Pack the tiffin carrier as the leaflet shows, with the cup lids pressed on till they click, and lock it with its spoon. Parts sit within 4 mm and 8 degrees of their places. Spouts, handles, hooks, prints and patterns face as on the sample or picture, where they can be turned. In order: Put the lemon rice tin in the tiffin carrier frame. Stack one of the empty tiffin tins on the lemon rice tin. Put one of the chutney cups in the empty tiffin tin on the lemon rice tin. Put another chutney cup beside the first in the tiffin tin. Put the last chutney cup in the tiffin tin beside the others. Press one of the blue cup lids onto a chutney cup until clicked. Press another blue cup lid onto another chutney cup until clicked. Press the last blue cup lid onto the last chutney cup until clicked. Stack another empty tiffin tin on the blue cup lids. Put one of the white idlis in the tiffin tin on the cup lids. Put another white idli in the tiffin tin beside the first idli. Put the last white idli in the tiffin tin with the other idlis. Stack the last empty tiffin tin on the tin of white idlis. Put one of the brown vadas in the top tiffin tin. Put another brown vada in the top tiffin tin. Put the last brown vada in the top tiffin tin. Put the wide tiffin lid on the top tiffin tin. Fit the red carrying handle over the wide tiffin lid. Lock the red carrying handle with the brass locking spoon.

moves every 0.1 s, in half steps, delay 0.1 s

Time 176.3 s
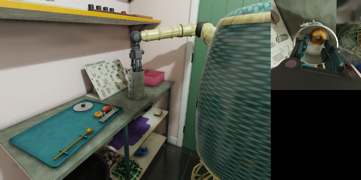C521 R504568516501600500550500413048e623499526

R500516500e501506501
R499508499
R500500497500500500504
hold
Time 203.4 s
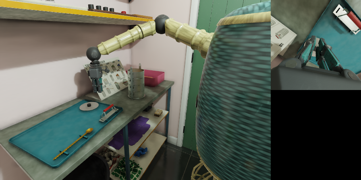C521 R439587472499600501485500401012e547489507

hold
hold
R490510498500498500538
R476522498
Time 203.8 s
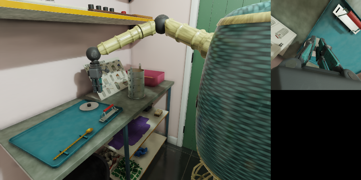C521 R439587472499600501486500401012e546490507

R458540499500496500500
R445552497500492500500
R442556497500492500500e443546477
R442554497500492500500e445550477
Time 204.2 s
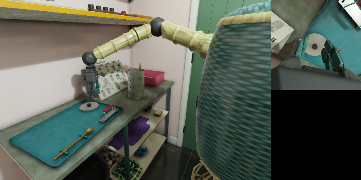C521 R429596471500600500490500400050e535497502

R455542499500494500500
R470528498
R487512498501498501500
hold
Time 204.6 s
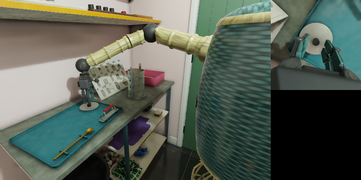C521 R420605471501600500494500400050e528503498

hold
hold
R500514500
R499528499
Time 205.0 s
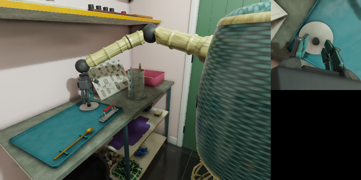C521 R420605471500600500494500400049e528503498

R499532499
R500528500
R501516501e500512503
R500504500e501512504
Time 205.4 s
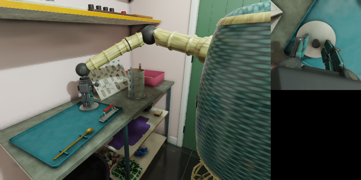C521 R420612471500600500494500400050e527506498

Re501502501
R501500499500500500462
hold
hold
